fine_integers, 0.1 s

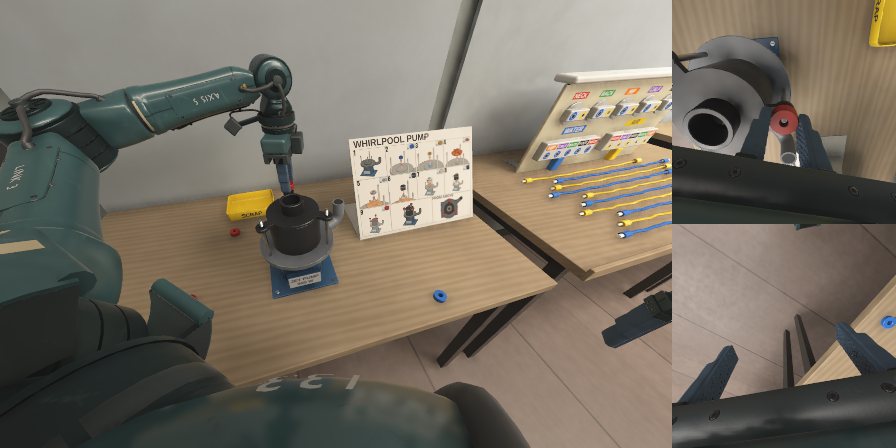R 383 -279 205, 0 0 -100, 0 100 0, 110. L 449 358 233, 0 0 -100, 89 45 0, 28. Base. Head 29 41. Camera 103 40 506, 66 36 -66, 48 -88 0
38261,-27905,20545,0,31416,8,11000,44932,35786,23337,-16393,-26769,-56,2842,0,0,0,4984,7204

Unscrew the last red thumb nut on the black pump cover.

38274,-27886,20549,-1,31416,4,11000,44971,35923,23337,-16394,-26767,-56,3942,-7,-5,-1,4981,7204
